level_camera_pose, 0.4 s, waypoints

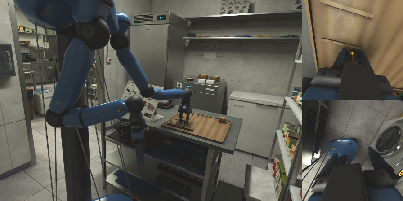R -21 420 659, 15 99 0, 4 -1 -100, 94. L 285 500 1273, 0 100 0, 88 0 -47, 42. Base. Camera 1383, 1 26 96, 100 -5 0
R495605415515599500504499400094 L571625568500600500588500453042 B500500500

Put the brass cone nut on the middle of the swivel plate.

L571625568501600500589499454000
